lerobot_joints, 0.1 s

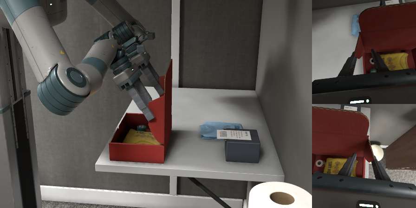R joints 38 35 -79 134 11 -102 87, 472 -138 176, 54 -4 -84, -8 -100 0, 52. L joints 37 33 -79 133 10 -103 85, 471 125 176, 54 4 -84, 6 -100 0, 50. Torso joints 900. Base. Camera 646 -1348 634, -12 94 -33, 99 13 0
{"right_j1.pos": 38.0, "right_j2.pos": 35.3, "right_j3.pos": -79.4, "right_j4.pos": 133.7, "right_j5.pos": 10.8, "right_j6.pos": -101.9, "right_j7.pos": 86.6, "right_grip.pos": 41, "left_j1.pos": 37.2, "left_j2.pos": 33.4, "left_j3.pos": -78.7, "left_j4.pos": 133.2, "left_j5.pos": 10.1, "left_j6.pos": -102.8, "left_j7.pos": 85.2, "left_grip.pos": 39, "t1.pos": 899.8, "forward.pos": 0.0, "left.pos": 0.0, "turn_left.pos": 0.0}

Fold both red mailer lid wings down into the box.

{"right_j1.pos": 37.9, "right_j2.pos": 35.4, "right_j3.pos": -79.5, "right_j4.pos": 133.8, "right_j5.pos": 10.6, "right_j6.pos": -101.7, "right_j7.pos": 86.6, "right_grip.pos": 41, "left_j1.pos": 37.3, "left_j2.pos": 33.4, "left_j3.pos": -78.5, "left_j4.pos": 133.1, "left_j5.pos": 10.6, "left_j6.pos": -102.8, "left_j7.pos": 85.2, "left_grip.pos": 38, "t1.pos": 899.8, "forward.pos": -0.2, "left.pos": 0.0, "turn_left.pos": 0.0}
